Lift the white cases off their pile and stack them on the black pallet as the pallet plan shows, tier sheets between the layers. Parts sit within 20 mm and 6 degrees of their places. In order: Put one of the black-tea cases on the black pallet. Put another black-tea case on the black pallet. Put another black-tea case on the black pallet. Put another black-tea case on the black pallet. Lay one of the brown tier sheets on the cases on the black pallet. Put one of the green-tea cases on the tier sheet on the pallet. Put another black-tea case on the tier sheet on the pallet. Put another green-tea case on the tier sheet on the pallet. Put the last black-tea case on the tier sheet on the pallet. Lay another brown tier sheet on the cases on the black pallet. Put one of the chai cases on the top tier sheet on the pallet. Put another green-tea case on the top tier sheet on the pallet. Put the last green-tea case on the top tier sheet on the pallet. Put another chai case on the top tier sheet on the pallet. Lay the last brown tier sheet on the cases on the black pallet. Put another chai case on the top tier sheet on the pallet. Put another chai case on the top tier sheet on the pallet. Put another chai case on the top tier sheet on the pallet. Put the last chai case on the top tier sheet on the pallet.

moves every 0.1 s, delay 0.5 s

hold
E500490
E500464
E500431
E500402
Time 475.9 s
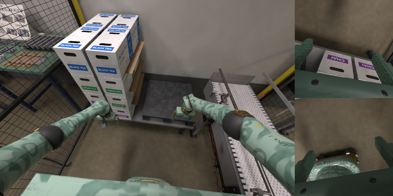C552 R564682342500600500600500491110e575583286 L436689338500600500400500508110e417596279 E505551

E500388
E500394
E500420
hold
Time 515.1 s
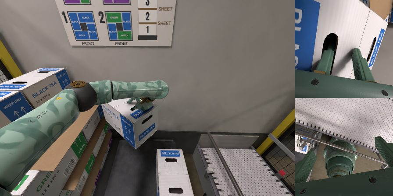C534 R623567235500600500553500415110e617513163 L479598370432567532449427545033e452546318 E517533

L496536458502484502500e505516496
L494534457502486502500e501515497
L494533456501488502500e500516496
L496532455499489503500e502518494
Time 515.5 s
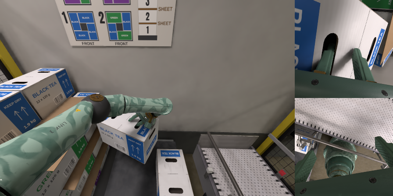C534 R623567235500600500553500415110e617513163 L480619357426566512439427530033e461556316 E517533

L498532455499491503500e504521493
L501533456500494503500
L502533458501495503500
L503532460500496504500
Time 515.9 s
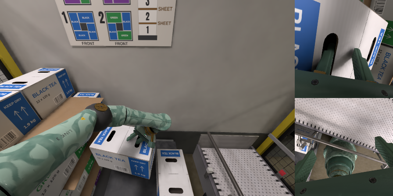C534 R623567235500600500553500415110e617513163 L478636339426567496433427513033e462564314 E517533

L504530465499497504500
L504522474
L502513482500499504500
L501503491
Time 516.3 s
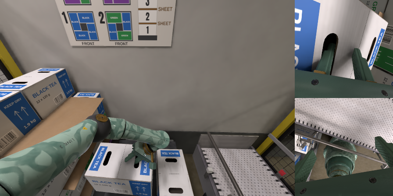C534 R623567236500600500553500415110e617513163 L478653321428568486431428505033e460573312 E517533

hold
L501495500
hold
R500500499 L499495499500500505500
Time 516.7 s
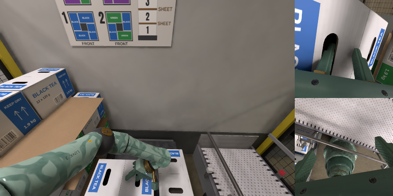C533 R623567236500600500553500415110e617513163 L479667308428568483431428503033e463583306 E517533

R500505499e493494502 L500501499e507504501
R500514499e487492504 L500510499500500505500e507509506
R500521500499500500500e485498506 L501517499e506513511
R500523500e486504505 L500519500e507514512
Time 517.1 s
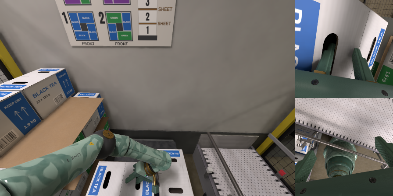C533 R623567236500600500553500415110e617513163 L479668306428567483431427502033e464585305 E517533

R500521498e486508503 L501516500e507512513
R500515497501500500500e488507501 L502510500e507506511
Re492500499 L501501500e507501504
R500500497501500500500 Le506497499
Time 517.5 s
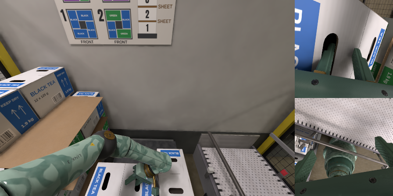C533 R623567234500600500553500415110e614507162 L479668304427566482433426503033e465584304 E517533

Le505496499
L500495499e505497498
Le504497499
R499500499 L500495500501500504500
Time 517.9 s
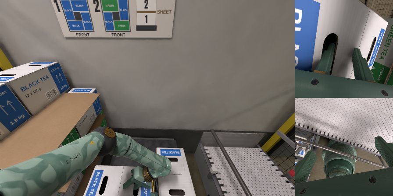C534 R621566230500600500553500415110e607500159 L477667300427566482433426503033e465581305 E517533

hold
R500500499
L503500499
L505505499e504512489
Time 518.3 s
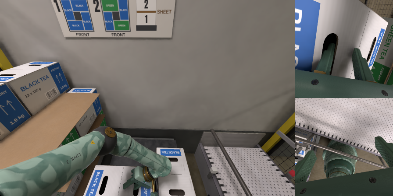C533 R622566229500600500553500416110e605500159 L477667300427566482433426503033e465581305 E517533

L506510499e505516486
L506511499e510514485
L504510499e512510485
L502507499e509507488
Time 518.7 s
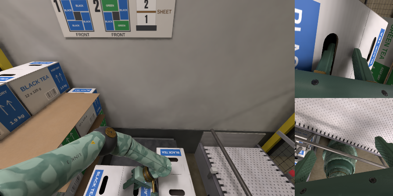C533 R621566230500600500553500416110e606500159 L478667300426565483433426502033e466581305 E517533

L501505499e507504490
L500503499e508504490
L500502499e505502492
Le504501494
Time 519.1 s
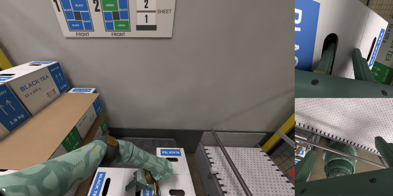C533 R621566229500600500554500416110e606500159 L480673300427566482433426502033e467587301 E517533

Le503501495
Le503501495
Le503501495
Le503501494
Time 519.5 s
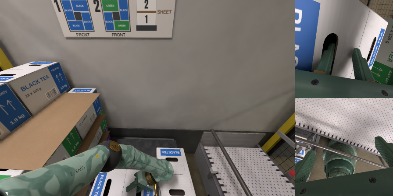C533 R621566230500600500553500415110e606500160 L480676301426565483433426502033e470590298 E517533

L499506499501500500510e503501495
L499503499500500498506e498497500
L499500499500500495500
L501500499499500493500
L504498500500500490500
L509493501499500487500
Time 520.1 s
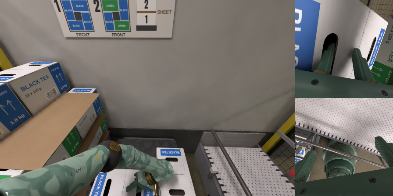C533 R621566230500600500553500416110e606500160 L480676301426565483433426502033e470590298 E517533

L514486503499500485500
L519477505499500488500
L521470506500500494500
L518462508500502499500
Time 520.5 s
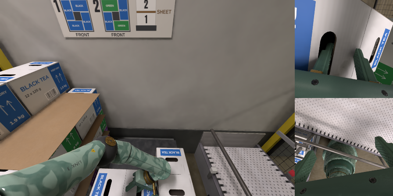C533 R621566230500600500553500416110e606500160 L481677301433572482426433502039e465588301 E517533

L512455511500506500500
L504451513500511500500
L498449514500514501500
L493448515499516501500
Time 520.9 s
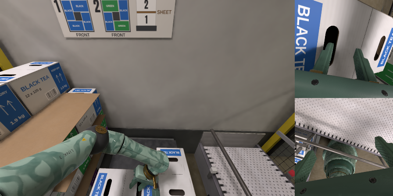C533 R621566230500600500553500415110e606500160 L487669303447583482415447503039e458582307 E517533

L490448515499517501500
L488449515500518501500
L488450515500518501500e484465505
L487451515500518501500e481467503
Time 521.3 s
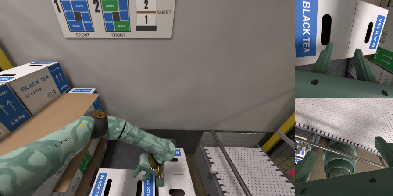C533 R621566230500600500553500415110e606500160 L492650307447584489416448513039e459569312 E517533

L486452515500518501500e481467501
L485453515500518502500e478468500
L485453514500518502500
L486453515500519501500
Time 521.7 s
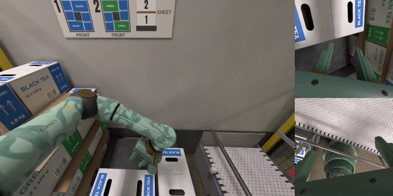C533 R621566230500600500553500415110e606500160 L488631313445584501421448531039e454552317 E517533

L486453515500519501500
L485454514500518501500
L485454514500518501500e470483491
L485454514500518501500e470483489
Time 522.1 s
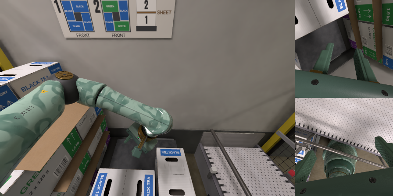C533 R621566230500600500553500416110e606500160 L482608320448584517434447553039e444538318 E517533

L484455515500518501500e469481487
L484455514501518501500e468484485
L485456514501518501503e469486484
L484457515500518501500e470491484
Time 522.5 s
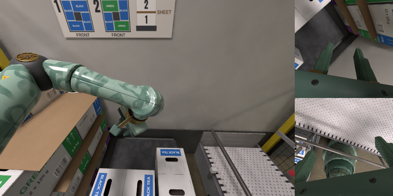C533 R621566230500600500553500415110e606500160 L476588326455584531451448569039e432526315 E517533

L483456515500518501500
L482458515500517500500
L482461515501516500500e476501486
L485470513501513501500
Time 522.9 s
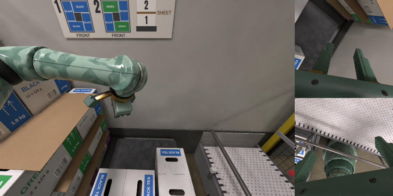C533 R621566230500600500553500416110e606500160 L470569333465583543472447580039e419520310 E517533

L490479508501509501503
L495490504500505500500
L498497502
hold
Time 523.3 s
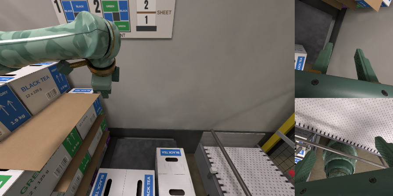C533 R621566230500600500553500415110e606500160 L464553338476584549491448585042e406518303 E517533

hold
L500499499
hold
hold
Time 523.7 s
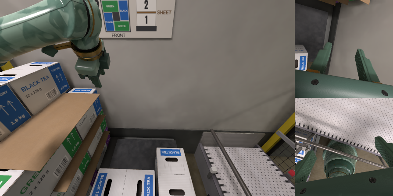C533 R621566230500600500553500415110e606500160 L459544342483583553504447585045e401519300 E517533

hold
B499501503
B496504512
B492509526
B488513541
B484517553
B480520562
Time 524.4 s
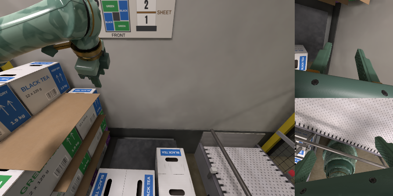C533 R621566230500600500553500415110e606500160 L459544343483583553504447585045e401519300 E517533

B477522569
B476523573
B476523574
B478523571
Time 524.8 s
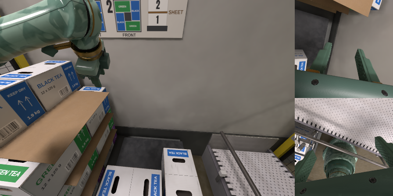C533 R621566230500600500553500416110e606500160 L459544342483583553504447585045e400519299 E517533

B480521564
B482518555
B486514544
B491510530
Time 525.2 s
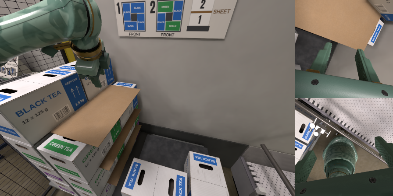C533 R621566230500600500553500416110e606500160 L459544343483583553504447585045e401519300 E517533

B495505515
hold
hold
hold
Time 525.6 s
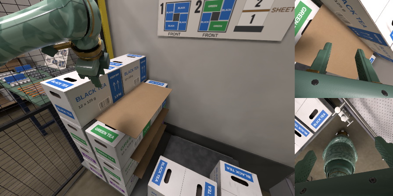C533 R622566230500600500553500415110e606500160 L459544343483583553504447585045e401519299 E517533

hold
hold
hold
hold
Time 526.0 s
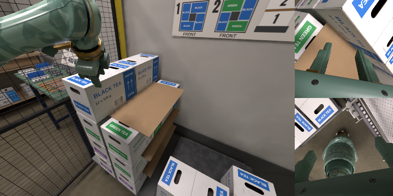C533 R621566230500600500553500415110e606500160 L459544343483583553504447585045e401519300 E517533

R500503500e499502502 L500504500e499499498
R500511501e497507504 L500512501e498500497
R500520501499500500500e496513505 L500521502499500500500e498506498
R500523501e495518504 L500524501e498510499
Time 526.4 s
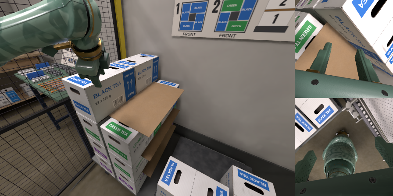C533 R621566230500600500553500415110e606500160 L459544343483583553504447585045e401519300 E517533

R500522500e493519502 L500523500e498512499
R500518498e490519501 L500517498e498511499
R499510498501500500500e491514499 L499508497501500500500e499506498
L499500498e499500497
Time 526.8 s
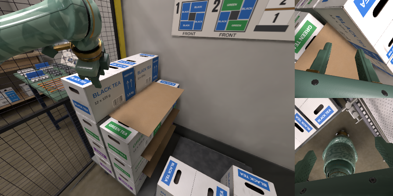C533 R621567229500600500553500415110e605500160 L459544342483583553504447585045e400517298 E517533

R500499498 Le499497498
hold
hold
L500501500
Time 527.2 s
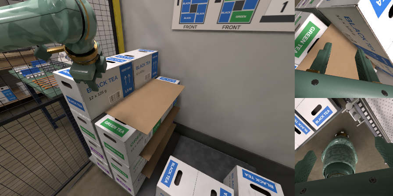C533 R620567224500600499553500415110e601498156 L458545337483584552504448585045e397512293 E517533

L498497501500502500500
L494491504500504500500
L488483509500508500500
L481475515500512500500
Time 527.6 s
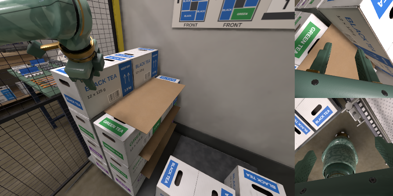C533 R620566223500600500553500415110e599498155 L457543336483583553504447585045e397511291 E517533

L475471520500515500500
L470470524500516500500
L468473527501517500500
L467477529501517500500
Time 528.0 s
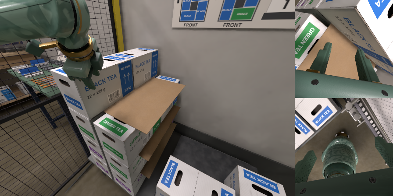C533 R620566223500600500553500416110e600498155 L456542337484583553505447585045e396511291 E517533

L469485531501516500500
L473495531501513501500
L482506528501509501500
L493515522
